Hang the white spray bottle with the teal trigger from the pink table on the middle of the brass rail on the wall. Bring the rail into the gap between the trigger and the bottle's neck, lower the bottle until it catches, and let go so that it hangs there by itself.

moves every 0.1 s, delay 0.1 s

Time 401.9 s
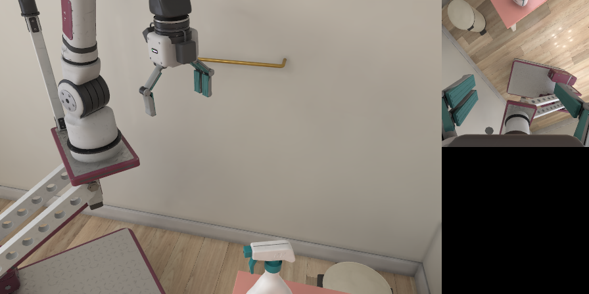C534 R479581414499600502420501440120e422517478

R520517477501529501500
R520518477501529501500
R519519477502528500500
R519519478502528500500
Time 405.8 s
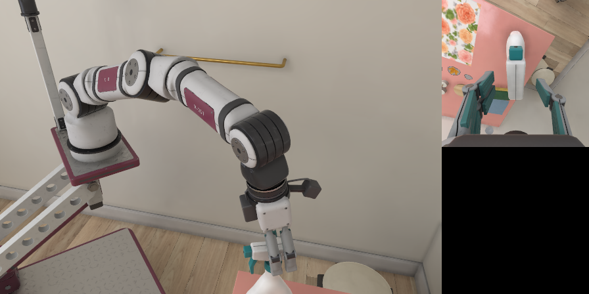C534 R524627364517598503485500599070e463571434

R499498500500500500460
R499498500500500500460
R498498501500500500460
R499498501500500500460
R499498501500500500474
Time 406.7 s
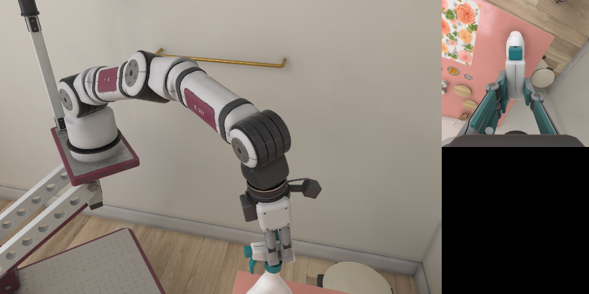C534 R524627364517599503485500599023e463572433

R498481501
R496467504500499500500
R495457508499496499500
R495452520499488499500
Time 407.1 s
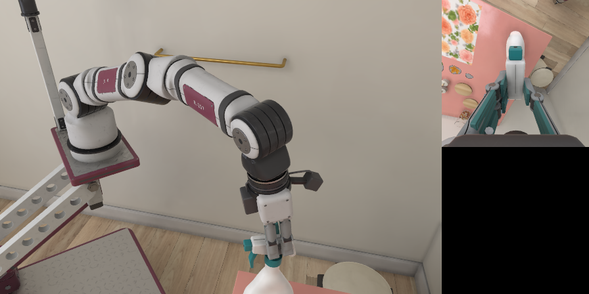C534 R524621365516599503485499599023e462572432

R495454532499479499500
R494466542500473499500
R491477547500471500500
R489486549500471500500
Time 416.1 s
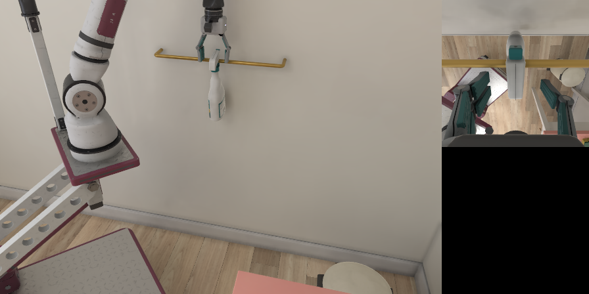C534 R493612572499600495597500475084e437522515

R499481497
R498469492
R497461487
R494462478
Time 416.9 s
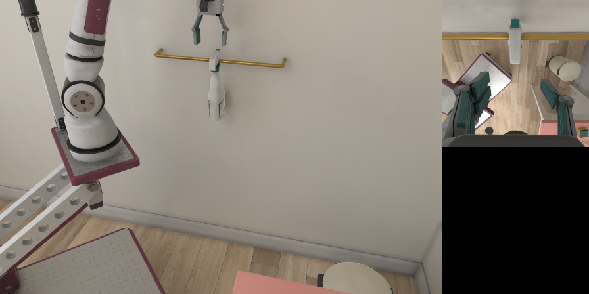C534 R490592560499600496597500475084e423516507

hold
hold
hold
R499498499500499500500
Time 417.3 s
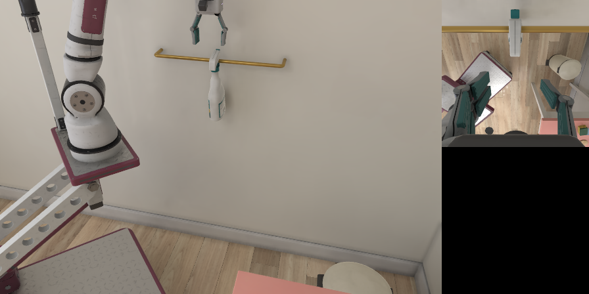C534 R490591559499600496597500475084e423516507

hold
hold
hold
hold
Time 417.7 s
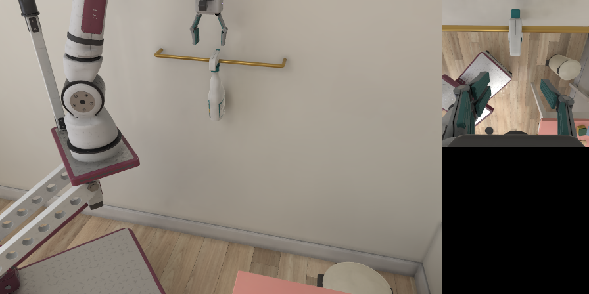C534 R490591558499600496597500476084e423516507

hold
hold
hold
hold
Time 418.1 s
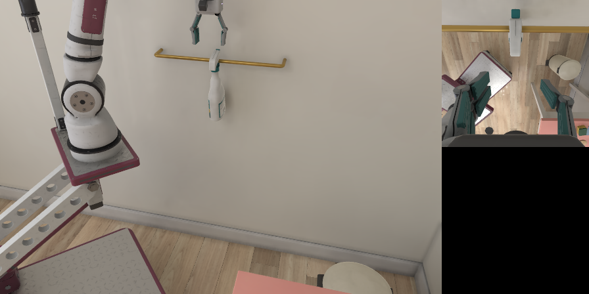C534 R490591558499600496597500476084e423516507

hold
hold
hold
hold
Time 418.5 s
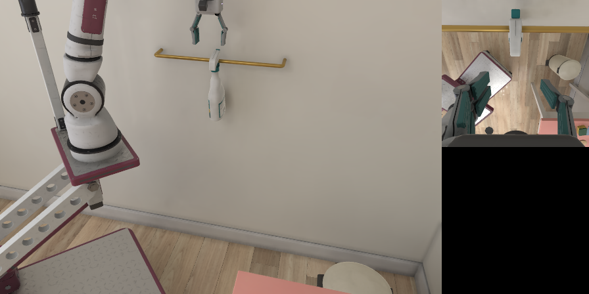C534 R490591558499600496597500476084e423516507

done
